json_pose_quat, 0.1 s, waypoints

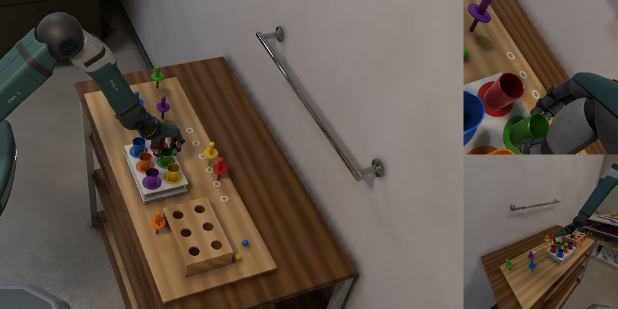R 540 270 901, 5 -7 -100, 82 57 0, 31, tips 15 23 124, 24 69 125, 7 69 125. Base. Camera 488 -1052 2302, 13 68 -72, 99 -7 10
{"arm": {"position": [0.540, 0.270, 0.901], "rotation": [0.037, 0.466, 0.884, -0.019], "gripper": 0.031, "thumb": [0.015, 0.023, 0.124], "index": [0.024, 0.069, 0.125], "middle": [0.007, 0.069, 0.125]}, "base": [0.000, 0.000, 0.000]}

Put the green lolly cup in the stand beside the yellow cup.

{"arm": {"rotation": [0.038, 0.469, 0.882, -0.021], "gripper": 0.038, "thumb": [0.015, 0.019, 0.124], "index": [0.024, 0.074, 0.125], "middle": [0.007, 0.073, 0.125]}}
